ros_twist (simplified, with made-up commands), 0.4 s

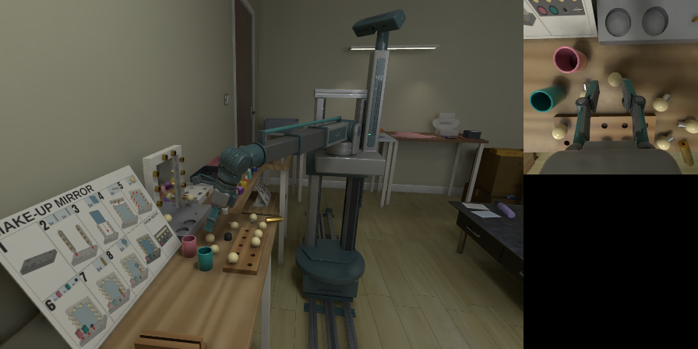R 830 -477 75, 1 -37 -93, -100 -2 0, 37. Base. Camera 1605 -189 492, -94 -15 -29, -16 99 1

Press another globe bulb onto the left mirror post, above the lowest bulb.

twist: {linear: {x: 0.086, y: 0.062, z: -0.014}, angular: {x: 0.00, y: 0.00, z: 0.00}}
gripper: {position: 0.037}
cmd_vel: {linear: {x: 0.000, y: 0.000}, angular: {z: 0.000}}
